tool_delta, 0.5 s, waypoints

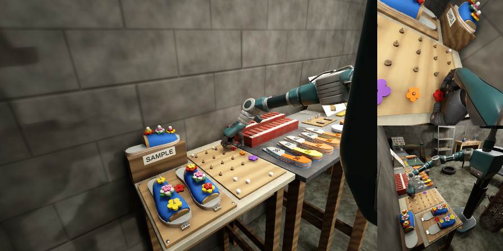R 179 403 774, 0 100 0, -100 0 -7, 21, tips 17 21 106, 17 72 107, 6 43 74, -10 40 66, -21 39 59. Base. Camera 419, -3 32 95, 99 10 0

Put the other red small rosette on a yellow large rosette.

R501500502500500500483t501512500i501487500m500500500r500500500l501500500 B500500500
